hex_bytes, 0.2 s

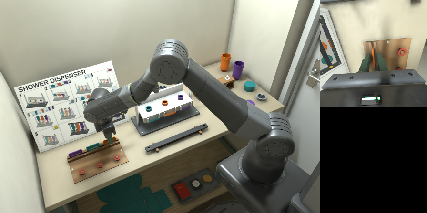R -249 861 750, 0 100 0, 44 0 -90, 22. Base. Camera 907, -2 67 74, 100 3 0

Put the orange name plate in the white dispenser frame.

8008008007FB806800FFF800800800
